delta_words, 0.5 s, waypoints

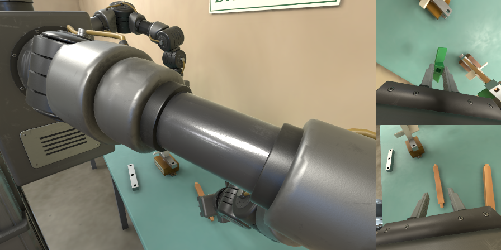R 56 470 473, -20 67 71, 96 0 26, 47. L -56 343 904, 0 100 1, -86 0 51, 22. Base. Camera 531, -1 43 90, 100 2 0

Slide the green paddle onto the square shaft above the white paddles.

R up 1 tipaway 0 L left 41 up 106 near 180 cw 28 close 4 B500500500
